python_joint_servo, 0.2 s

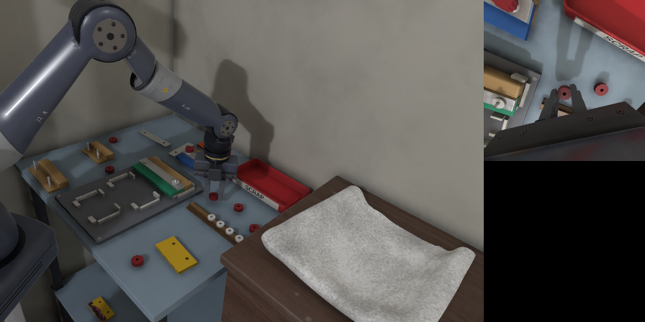R joints 48 54 73 0 53 -57, 412 -396 29, 0 0 -100, 14 -99 0, 25. Torso joints 531. Camera -380 -543 652, 84 9 -53, 17 -98 10
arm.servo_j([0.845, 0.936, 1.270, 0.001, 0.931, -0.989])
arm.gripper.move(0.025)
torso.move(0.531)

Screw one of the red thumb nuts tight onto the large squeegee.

arm.servo_j([0.831, 0.858, 1.292, 0.001, 0.989, -1.199])
arm.gripper.move(0.000)
